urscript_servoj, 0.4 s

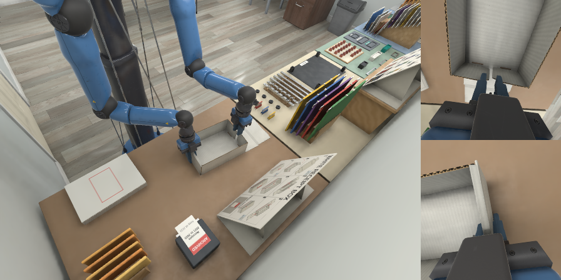R joints -30 -9 104 -13 -85 51, 398 -90 21, 27 -10 -96, -36 -93 0, 14. L joints -10 10 96 0 -105 -101, 490 143 85, 2 0 -100, -93 36 -2, 21. Torso joints 720. Base. Camera 735 -500 914, -31 50 -81, 80 60 7
servoj([-0.5174, -0.1558, 1.8216, -0.2238, -1.4799, 0.8879]) # right
rq_move(218) # right
servoj([-0.1739, 0.1811, 1.6692, -0.0004, -1.8385, -1.7678]) # left
rq_move(198) # left
set_torso([0.720])
set_base([0.000, 0.000, 0.0000])

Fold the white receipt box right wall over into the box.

servoj([-0.5138, -0.1593, 1.7578, -0.2389, -1.4028, 0.8969]) # right
rq_move(228) # right
servoj([-0.1723, 0.1888, 1.6411, 0.0018, -1.8342, -1.7693]) # left
rq_move(193) # left
set_torso([0.718])
set_base([0.000, 0.000, 0.0002])
